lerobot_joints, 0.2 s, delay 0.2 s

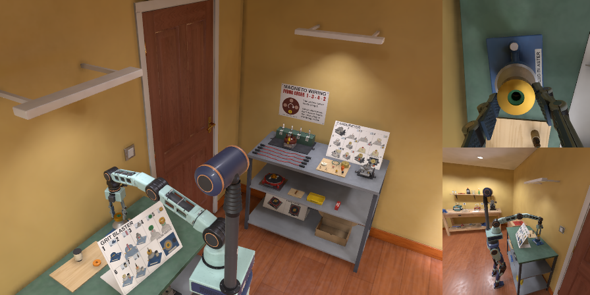R joints 11 69 -8 35 7 75 66, 710 -166 970, 1 -1 -100, -99 -14 -1, 56. Torso joints 429. Base. Camera -415 1130 2307, 32 -82 -48, -93 -37 1
{"j1.pos": 11.1, "j2.pos": 68.9, "j3.pos": -7.9, "j4.pos": 35.4, "j5.pos": 7.0, "j6.pos": 75.2, "j7.pos": 66.3, "grip.pos": 41, "t1.pos": 429.3, "forward.pos": 0.0, "left.pos": 0.0, "turn_left.pos": 0.0}

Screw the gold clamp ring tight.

{"j1.pos": 8.9, "j2.pos": 68.0, "j3.pos": -14.8, "j4.pos": 38.0, "j5.pos": 14.3, "j6.pos": 73.4, "j7.pos": 112.0, "grip.pos": 34, "t1.pos": 429.3, "forward.pos": -0.1, "left.pos": 0.2, "turn_left.pos": 0.0}
